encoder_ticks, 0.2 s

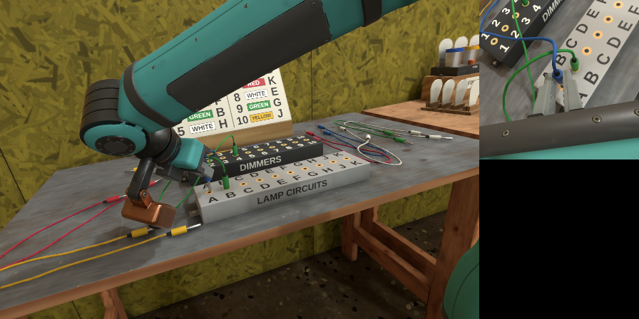R joints -43 -11 122 -46 84 -65, 478 176 98, 37 -63 -68, -87 -50 0, 12. Camera 4 355 312, 81 -46 -36, -53 -84 -11
1555,1925,3441,1530,3007,1308,12

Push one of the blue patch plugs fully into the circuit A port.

1554,1928,3448,1529,3002,1314,0
